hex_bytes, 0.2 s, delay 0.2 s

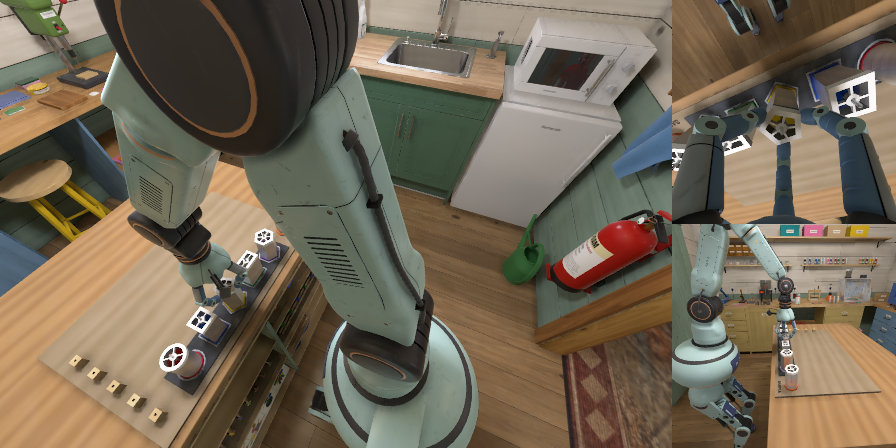R -263 559 256, 0 100 0, -97 0 -23, 41, tips 0 -30 146, 24 14 146, -24 14 146. Base. Camera 669, 0 78 62, 100 0 0

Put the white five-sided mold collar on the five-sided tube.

7FF80080A800800800D02800800800800800800800800800800800800
